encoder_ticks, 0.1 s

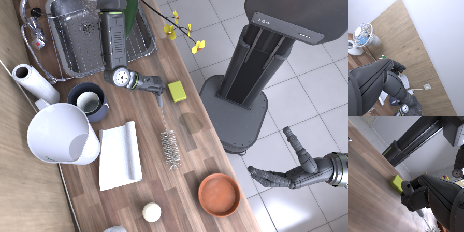R joints 55 72 -96 91 128 -66 -136, 325 -325 960, 6 22 -97, -62 77 13, 0, tips 14 38 100, 19 46 103, 5 44 102, -8 34 48, -18 34 44. L joints 45 27 -20 107 91 -57 81, 517 28 1411, -27 -95 13, -91 30 27, 81, tips 13 10 103, 18 -89 104, 3 -89 105, -11 -90 102, -24 -88 86. Torso joints 922. Camera 681 -105 1938, -28 -12 -95, -39 92 0
2676,2872,954,3084,3502,1299,500,0,14,38,100,19,46,103,5,44,102,-8,34,48,-18,34,44,2565,2354,1820,3271,3086,1396,2970,81,13,10,103,18,-89,104,3,-89,105,-11,-90,102,-24,-88,86,922

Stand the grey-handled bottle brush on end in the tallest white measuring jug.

2716,2889,965,3153,3528,1250,691,0,15,46,97,18,41,101,5,41,102,-8,35,48,-18,34,43,2566,2354,1820,3270,3086,1395,2970,81,13,10,103,18,-89,104,3,-89,105,-11,-90,102,-24,-88,86,922
